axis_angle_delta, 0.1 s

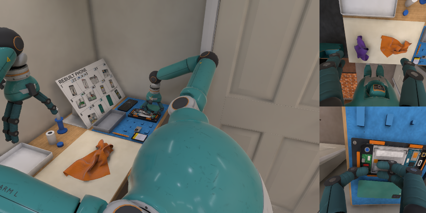R 340 -562 23, 7 1 -100, 99 15 7, 16, tips 0 -18 129, 12 16 131, -12 16 130. L 480 45 313, 0 0 -100, 0 -100 0, 126, tips 0 75 145, 12 -74 147, -12 -74 147. Base. Camera -37 379 664, 29 -81 -50, -94 -34 2

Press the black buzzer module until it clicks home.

right position: 0.2 0.0 -0.5; rotation: -0.07 -0.58 0.81 1.0; gripper: 1.6; thumb: 0.0 0.1 0.0; index: 0.0 0.1 0.0; middle: 0.0 0.0 0.0
base: 0.0 0.0 0.0
